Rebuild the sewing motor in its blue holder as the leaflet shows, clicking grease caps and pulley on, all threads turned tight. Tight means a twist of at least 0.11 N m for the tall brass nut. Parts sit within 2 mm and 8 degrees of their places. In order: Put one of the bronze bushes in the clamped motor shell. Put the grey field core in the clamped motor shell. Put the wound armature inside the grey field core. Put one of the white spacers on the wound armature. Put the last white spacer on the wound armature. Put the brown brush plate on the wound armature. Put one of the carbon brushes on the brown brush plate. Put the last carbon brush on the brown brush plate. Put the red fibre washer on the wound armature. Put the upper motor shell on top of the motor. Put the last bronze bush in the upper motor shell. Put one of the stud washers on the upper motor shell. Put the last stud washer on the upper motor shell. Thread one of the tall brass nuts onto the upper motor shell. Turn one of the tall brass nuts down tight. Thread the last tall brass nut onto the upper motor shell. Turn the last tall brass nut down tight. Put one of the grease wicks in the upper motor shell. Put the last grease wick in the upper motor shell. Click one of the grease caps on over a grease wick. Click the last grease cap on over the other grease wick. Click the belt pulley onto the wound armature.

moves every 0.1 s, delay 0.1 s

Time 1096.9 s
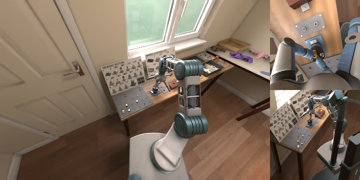C550 R552664406500600500445500416014t500483627i624500638m500517628r376500638e559567342 E499550

R500500500500468500500
R500500500500483500500
hold
hold
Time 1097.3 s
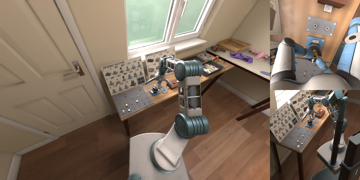C550 R552664406500600500492500400014t500483627i624500638m500517628r376500638e560568342 E499550

hold
R501501500t500505500m500495500
R501501500500501500500
R500501500t500505500m500495500
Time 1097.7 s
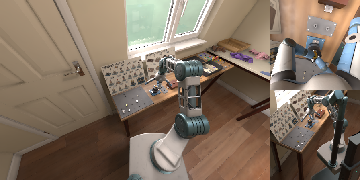C550 R552665406500600500492500400010t500486628i624500638m500515628r376500638e560568342 E499550

R500501500500503500500t500501500m500499500
R500501500500513500500t500502498i499500501m500497497r502500502
R500501500500524500500i497500503m500496496r505500505e501501499
R500501500500538500500r507500506
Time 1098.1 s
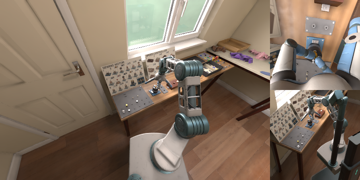C550 R552665406500600500473500404006t500488628i623500639m500513628r378500640e560568342 E499550

R500501500500549500500t500502498i495500504r505500504
R499501500500554500500t500503498i494500505m500496497r503500503
R499500501500554500500i493500505m500495497r505500504
R500500501500554500500t500503498i494500505r506500504
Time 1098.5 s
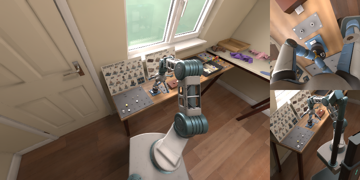C550 R552665406500600500420500441005t500488627i618500643m500513627r383500644e559567342 E499550

R500500501500554500500t500503497i493500505m500494496r503500502
R500500501500554500500t500504497i493500504r504500502e499500501
R500500501500554500500t500504496i493500505m500493495r506500504
R500500501500555500500i493500504r507500505
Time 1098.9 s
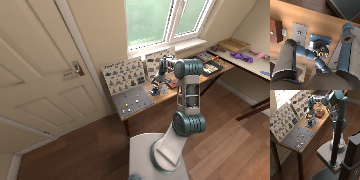C550 R552664406500600501401500516005t500488627i609500649m500512627r389500648e558566342 E499550

R500501501500555500500t500505496i494500504m500493494r507500504
R501500501500554500500i494500503r505500503
R501500501500554500500i494500503
R501500501500555500500i495500502r504500502
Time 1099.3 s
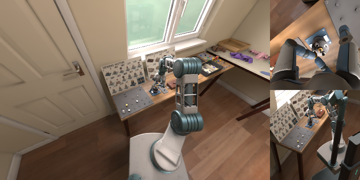C550 R552664406501600501452500588005t500488627i601500654m500512627r397500653e556564343 E499550

R501500501500555501500
R501500501500554501500
R501500500500554500500t500505495i499500501r503500501e500500501
R501500500500554500500
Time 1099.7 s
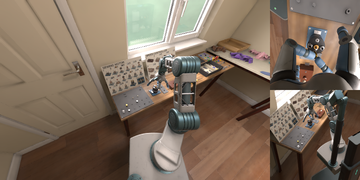C550 R552665406500600500521500598005t500488627i598500655m500512627r400500655e555563344 E499550

R501500500500554500500
R501500500500555500500
R501500500500555500500
R501500500500554501500
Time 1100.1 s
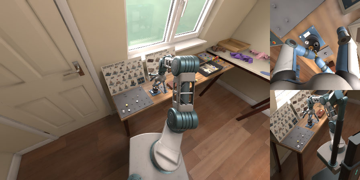C550 R552665406501600500585499553005t500488627i598500656m500512627r402500655e554563344 E499550

R501500499500554500500
R501500499500554500500
R501500499500555500500
R500500499500555500500
